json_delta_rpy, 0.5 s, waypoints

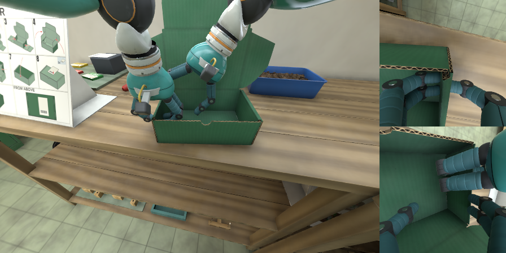R 502 48 65, 1 51 -86, -2 86 51, 85, tips 0 -51 145, 12 51 146, -12 51 146. L 456 99 30, 20 -1 -98, -4 100 -2, 5, tips 0 13 127, 12 -10 130, -12 -9 131. Base. Head 4 40. Camera 192 6 242, 76 5 -65, 7 -100 0

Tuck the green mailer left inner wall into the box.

{"right": {"position": {"x": -0.7, "y": -1.7, "z": -14.4}, "rotation": {"roll": -0.4, "pitch": 0.1, "yaw": -0.1}, "grip": 0.60, "thumb": {"thumb_x": 0.0, "thumb_y": -0.2, "thumb_z": 0.0}, "index": {"index_x": 0.0, "index_y": -3.0, "index_z": 1.6}, "middle": {"middle_x": 0.0, "middle_y": -3.0, "middle_z": 0.6}}, "left": {"position": {"x": -0.8, "y": -1.0, "z": -2.2}, "rotation": {"roll": 1.0, "pitch": 0.1, "yaw": 0.1}, "grip": 0.01, "thumb": {"thumb_x": 0.0, "thumb_y": -3.0, "thumb_z": -2.1}, "index": {"index_x": 0.0, "index_y": 3.6, "index_z": -2.1}, "middle": {"middle_x": 0.0, "middle_y": 4.6, "middle_z": -2.1}}, "base": {"forward": 0.4, "left": -0.2, "turn_left": 0.0}, "head": {"pan": 0.0, "tilt": -0.1}}
